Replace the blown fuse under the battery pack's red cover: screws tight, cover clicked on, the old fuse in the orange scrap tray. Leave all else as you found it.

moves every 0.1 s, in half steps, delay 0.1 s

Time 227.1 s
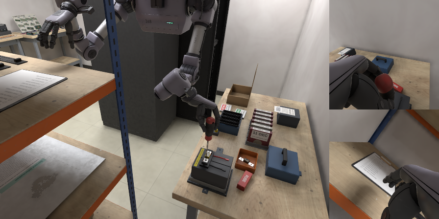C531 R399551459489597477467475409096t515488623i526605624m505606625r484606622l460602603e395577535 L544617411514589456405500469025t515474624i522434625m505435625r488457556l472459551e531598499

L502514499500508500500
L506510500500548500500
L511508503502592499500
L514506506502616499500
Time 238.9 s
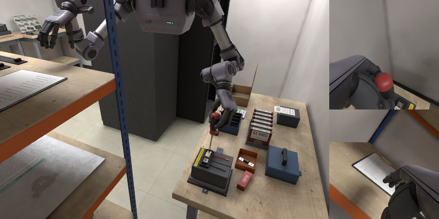C531 R399551459489597477467475409096t515488623i526605624m505606625r484606622l460602603e395577535 L552618421458589483463500593024t516473624i522433625m505435625r488457556l472459551e602588525

L501508496503586501500
L502508493502582499500
L502508493500580500500
L499508496502580499500
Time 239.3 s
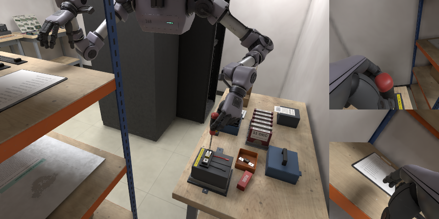C531 R399551459489597477467474409096t515488623i526605624m505606625r484606622l460602603e395577535 L552618421457589511524499597024t516473624i522433625m505435624r488457556l472459551e621565509

L495506497502592499500
L489506499503604501500
L487506500501610502500
L485506500503612501500
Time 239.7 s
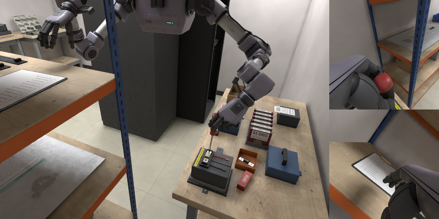C531 R399551459489597477467474409096t515488623i526605624m505606625r484606622l460602603e395577535 L552618420472589535577499564024t516473624i522433625m505435624r488457556l472459551e610571495

L488506502502582499500
L491504505502540499500
hold
hold
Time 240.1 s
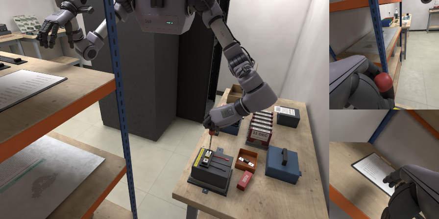C531 R399551459488597477467474409096t515488623i526605624m505606625r484606622l460602603e395577535 L550618420493589545599500515024t516473624i522433625m505435625r488457556l472459551e588579479

Lt502464485i499519493m500517493
hold
hold
hold
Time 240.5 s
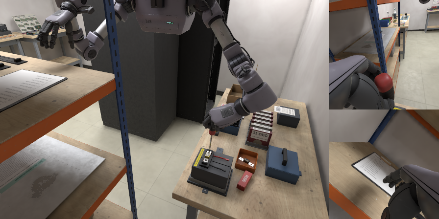C531 R399551459489597477467474409096t515488623i526605624m505606625r484606622l460602603e395577535 L550618420494589545599500514024t516473624i522434625m505435625r488457556l472459551e588579479

L505496503500468500500
L509488503500436500500
L513486506500412500500
L509488503500402500500
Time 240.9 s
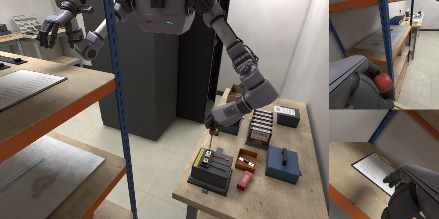C531 R399551459489597477467475409096t515488623i526605624m505606625r484606622l460602603e395577535 L551617421485589543594499535025t514473624i522434625m505434625r488457556l472459551e597577485

L506492506500404500500
L502494508499416503500
L499496509497424503500
L499496511499426503500
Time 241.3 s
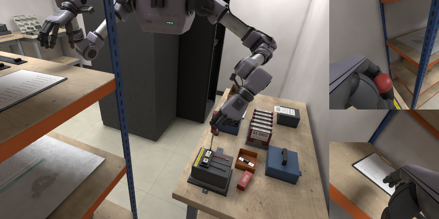C531 R399551459489597477467475409096t515488623i526605624m505606625r484606622l460602603e395577535 L552616421463590525553498585025t514473624i522434625m505434625r488457556l472459551e620561501

L497496509499428503500
L497496509499428503500
L499498509498426501500
L498498507498418501500
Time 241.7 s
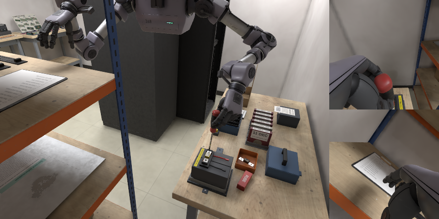C531 R399551459489597477467475409096t515488623i526605624m505606625r484606622l460602603e395577535 L552615422455589503503499600025t514473624i522434625m505434625r488457556l472459551e622564512

L496498508498410501500
L494498508498404501500
L494498508499402498500
L492498507502402499500
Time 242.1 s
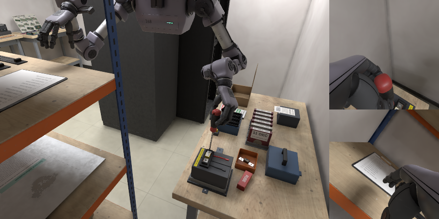C531 R399551459489597477467475409096t515488623i526605624m505606625r484606622l460602603e395577535 L552615422461589475445500583025t514473624i522434625m505434625r488457556l472459551e593594526

L488498508502392499500
L485498507502384499500t506464485i499519493m500518491
L482498504501380497500
L485496499501388497500
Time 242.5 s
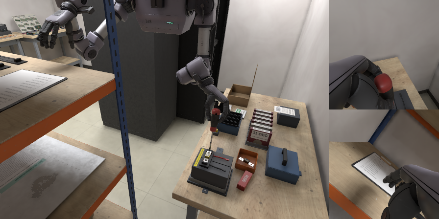C531 R399551459488597477467474409096t515488623i526605624m505606625r484606622l460602603e395577535 L551615423489589456403499522025t514473624i522434625m505434625r488457556l472459551e549605523

L489494499499426498500
hold
L501500502502494499500
hold
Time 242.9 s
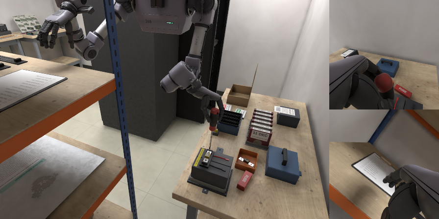C531 R399551459489597477467474409096t515488623i526605624m505606625r484606622l460602603e395577535 L550614423514589456405500469025t515473624i522433625m505435625r488457556l472459551e536602510

hold
hold
hold
L500514500
L500526500
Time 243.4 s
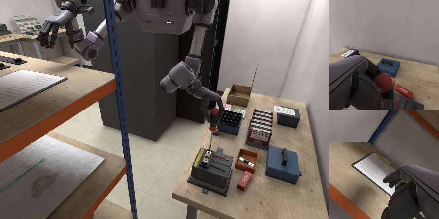C531 R399551459489597477467474409096t515488623i526605624m505606625r484606622l460602603e395577535 L550614423514589456405500469025t515473624i522433625m505435625r488457556l472459551e536602509

L500528500
L500518500500508500500
L504510501501546502500
L511508501501588502500
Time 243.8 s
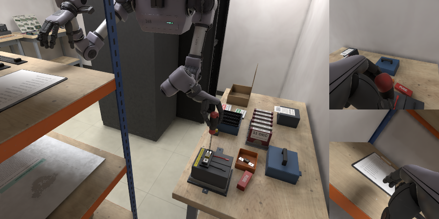C531 R399551459489597477467474409096t515488623i526605624m505606625r484606622l460602603e395577535 L550618423514589456404500471024t516473624i522434625m505435624r488457556l472459551e536603511

L513506502500612500500t503464485m500516493
L512506498500618500500
L511506496500620500500
L508506493500618500500
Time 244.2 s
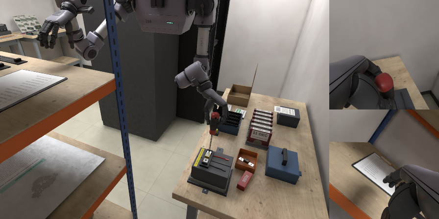C531 R399551459489597477467475409096t515488623i526605624m505606625r484606622l460602603e395577535 L551618422482589458408500539024t517473624i522434625m505435624r488457556l472459551e556605526

L504506494500612500500
L501506496502608499500
L501506497502602499500
L501506496503594501500
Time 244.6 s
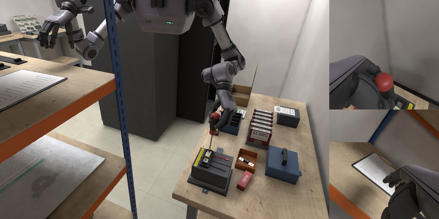C531 R399551459489597477467475409096t515488623i526605624m505606625r484606622l460602603e395577535 L552619421458589484464500593024t517473624i522434625m505435624r488457556l472459551e603588524

L500506494503586501500
L502506493502582499500
L500506494500580500500
L498508494500582500500
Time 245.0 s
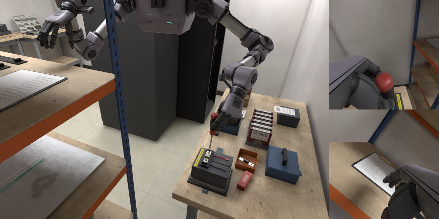C531 R399551459489597477467474409096t515488623i526605624m505606625r484606622l460602603e395577535 L552619421457589513527499596024t517473624i522434625m505435624r488457556l472459551e621564509

L494506496503596501500t501464485i499519494
L489506499503608501500
L485506500501616502500
L484506503501610502500
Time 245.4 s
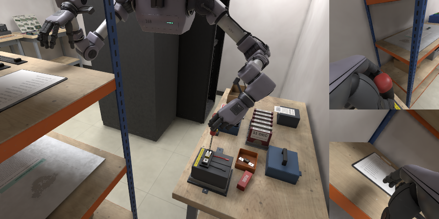C531 R399551459489597477467474409096t515488623i526605624m505606625r484606622l460602603e395577535 L552619420473589536579499561024t515473624i522434625m505435624r488457556l472459551e608572494

L489504504502570499500
L493504504502528499500
hold
hold
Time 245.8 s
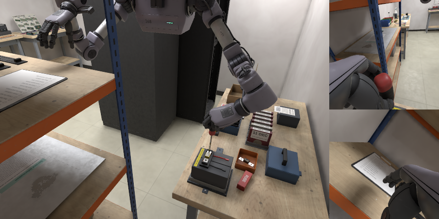C531 R399551459489597477467474409096t515488623i526605624m505606625r484606622l460602603e395577535 L550618420494589545599500515024t515473624i522433625m505434624r488457556l472459551e588579479

hold
L501506504
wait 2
L503498503500470500500
L505486503500444500500
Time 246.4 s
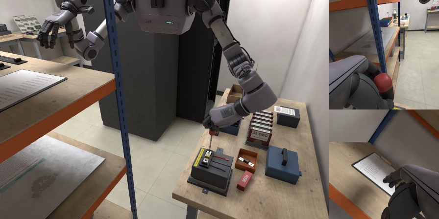C531 R399551459489597477467474409096t515488623i526605624m505606625r484606622l460602603e395577535 L550618420493589545599500516024t514473624i522433625m505434624r488457556l472459551e588579479

L508474504500454500500
L500468500t506465485i499519493m500518492
L497478499
hold
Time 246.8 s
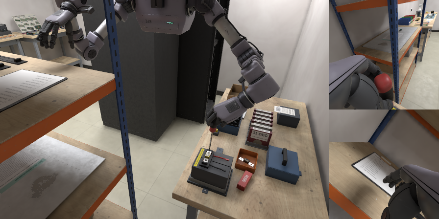C531 R399551459489597477467474409096t515488623i526605624m505606625r484606622l460602603e395577535 L551614421482589542592499540025t513473624i522434625m505434625r488457556l472459551e601575487

hold
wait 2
L504500501500456500500
L509502503499414498500
L514502510500404500500
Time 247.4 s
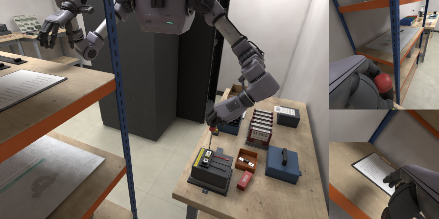C531 R399551459489597477467474409096t515488623i526605624m505606625r484606622l460602603e395577535 L550613420478589540587499549025t514473624i522433625m505434625r488457556l472459551e605572489

L504500507499418503500
L500500506499424503500t507464485i499519493
L499500509499430503500
L497498511499430503500
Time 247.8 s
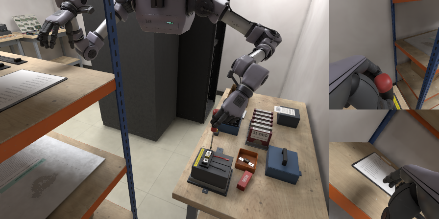C531 R399551459489597477467474409096t515488623i526605624m505606625r484606622l460602603e395577535 L552614421460589520542498591025t514473624i522433625m505434625r488457556l472459551e624556502

L497500509498430501500
L499500509498426501500
L498500507498420501500
L500500506498414501500
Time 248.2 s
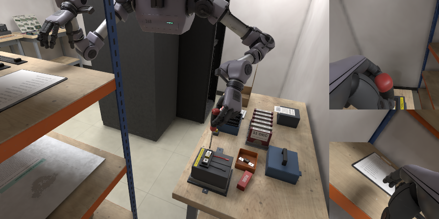C531 R399551459489597477467475409096t515488623i526605624m505606625r484606622l460602603e395577535 L552614422455589498493499600025t516473624i522433625m505434625r488457556l472459551e621567515

L496502508500410500500
L494502508500408500500
L492502509502402499500
L490504509502394499500
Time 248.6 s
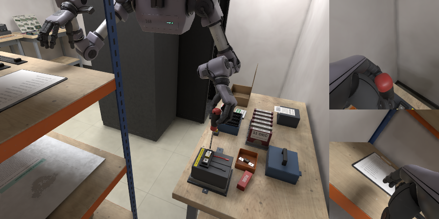C531 R399551459489597477467474409096t515488623i526605624m505606625r484606622l460602603e395577535 L552613422464589470436500577025t516473624i522433625m505434625r488457556l472459551e585598527

L487502506502386499500
L483502506502380499500
L482500502502378499500
L487500500501410497500
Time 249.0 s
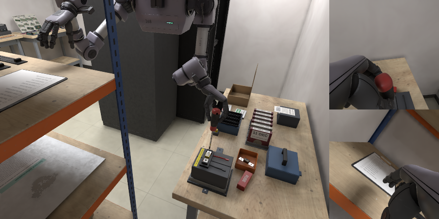C531 R399551459488597477467474409096t515488623i526605624m505606625r484606622l460602603e395577535 L551614423495589454400499509025t516473624i522433625m505434625r488457556l472459551e545605520

L493498498501460497500
hold
hold
hold
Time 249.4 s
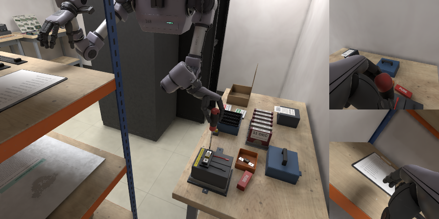C531 R399551459489597477467474409096t515488623i526605624m505606625r484606622l460602603e395577535 L551614423514589456405500469025t516473624i522433625m505434625r488457556l472459551e536602509

Lt504464485
hold
hold
L501508502
L503516501
